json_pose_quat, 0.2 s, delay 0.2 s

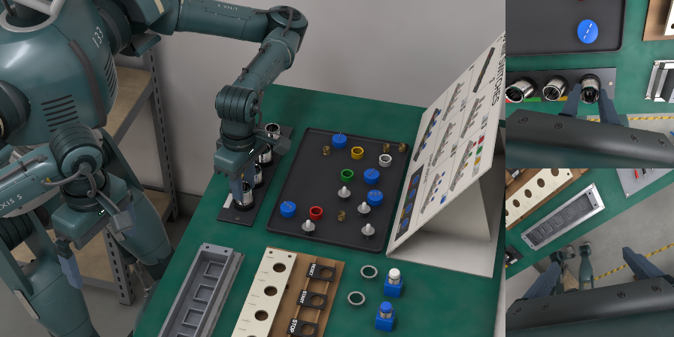R 379 -243 240, 0 0 -100, 0 -100 0, 110. L 361 138 50, 1 0 -100, 2 -100 0, 30. Base. Camera 1076 -783 1195, -44 58 -68, 82 57 -4
{"right": {"position": [0.379, -0.243, 0.240], "rotation": [0.000, -1.000, 0.000, 0.000], "gripper": 0.110}, "left": {"position": [0.361, 0.138, 0.050], "rotation": [0.001, -1.000, -0.011, -0.003], "gripper": 0.030}, "base": [0.000, 0.000, 0.000]}

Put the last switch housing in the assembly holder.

{"left": {"position": [0.361, 0.138, 0.039], "gripper": 0.026}}
